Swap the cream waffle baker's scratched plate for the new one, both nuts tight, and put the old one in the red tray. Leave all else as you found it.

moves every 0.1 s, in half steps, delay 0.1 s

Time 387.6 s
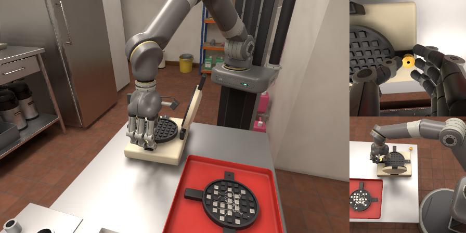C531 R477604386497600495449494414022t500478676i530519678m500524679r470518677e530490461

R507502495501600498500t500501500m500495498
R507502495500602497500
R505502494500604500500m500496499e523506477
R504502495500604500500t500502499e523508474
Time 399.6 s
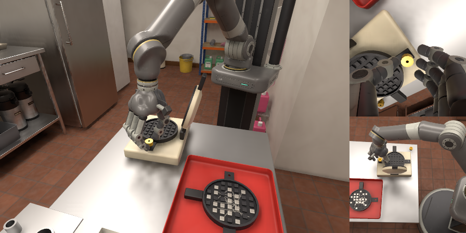C531 R478602385496600496435494424034t500470675i530527678m500527678r470527678e530490462

R500500500501402498500
R500500500500402500500
R500500500500404500500
R500500500500406500500
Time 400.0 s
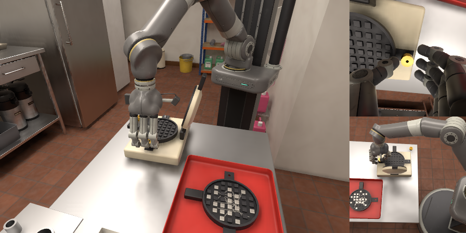C531 R478602385501600495515495401034t500470675i530527678m500527678r470527678e524492466

R498500499500406500500
R500500500500404500500
R500500500500404500500e466522517
R500502500500404500500
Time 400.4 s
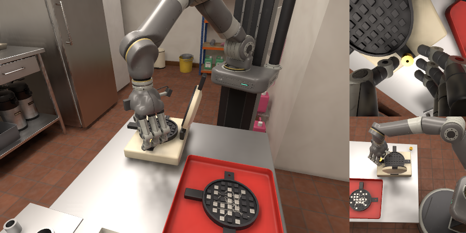C531 R478602385503600496572495431034t500470675i530527678m500527678r470527678e518496469

R497502500500406500500e462530519
R501500498500404500500e449544526
R500500500502400501500e444556530
R498502499500398500500e445564525
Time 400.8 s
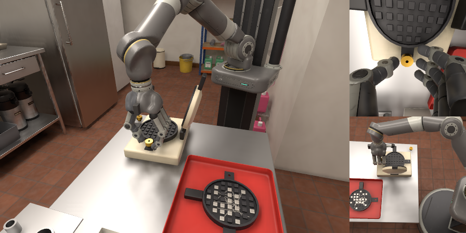C531 R478602385505600500600495499034t500470675i530527678m500527678r470527678e507505474

R500508497500400500500e451566520
R498512499500414500500t500504500i500495500m500494500r500495500e467552510
R498508499500450500500e486526502
Rm500494500r500495500e496508499
